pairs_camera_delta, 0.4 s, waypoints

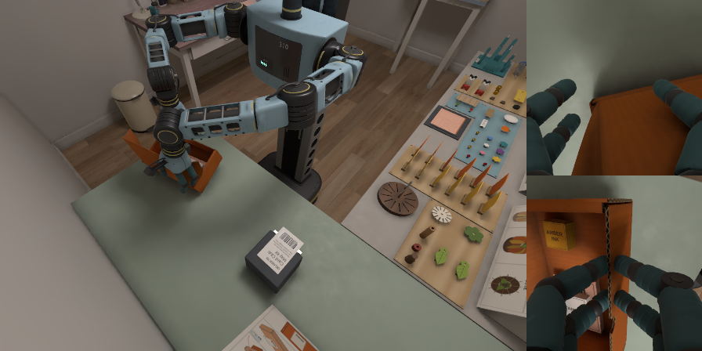R -303 -151 902, -2 61 79, 48 -69 54, 0, tips 19 -8 130, 19 6 130, -19 6 129, -19 -7 131. L -262 7 763, -19 56 81, -76 -60 24, 67, tips 19 42 131, 19 -41 131, -19 -41 131, -19 40 131. Base. Camera 752, 0 -59 -81

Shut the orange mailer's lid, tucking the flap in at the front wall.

R: position x=+9 y=+2 z=+23 rotation rx=-8.0 ry=-3.6 rz=+2.7 thumb thumb_x=+0 thumb_y=+15 thumb_z=-8 index index_x=+0 index_y=-24 index_z=-14 middle middle_x=+0 middle_y=-18 middle_z=-10 ring ring_x=+0 ring_y=+25 ring_z=-15 | L: position x=+11 y=-14 z=+6 rotation rx=-8.0 ry=-3.7 rz=+3.0 thumb thumb_x=+0 thumb_y=+0 thumb_z=+0 index index_x=+0 index_y=+0 index_z=+0 middle middle_x=+0 middle_y=+0 middle_z=+0 ring ring_x=+0 ring_y=+1 ring_z=+0 | base forward=+0 left=+0 turn_left=-0.1
